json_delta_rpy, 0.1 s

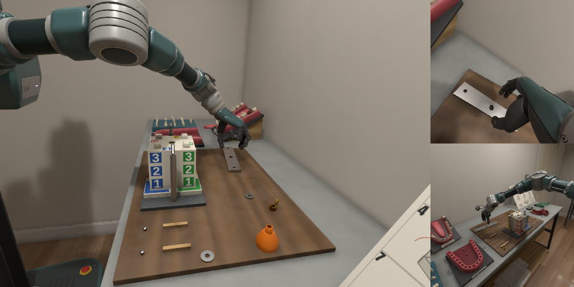R 696 -129 889, 1 -1 -100, 96 -29 1, 52, tips 15 14 124, 24 81 125, 6 82 125, -10 40 66, -21 39 59. Camera 378 -785 1151, 34 88 -34, 94 -35 5

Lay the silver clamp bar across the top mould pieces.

{"arm": {"position": {"x": 0.8, "y": -0.3, "z": -6.1}, "rotation": {"roll": 0.1, "pitch": -0.2, "yaw": -0.2}}}
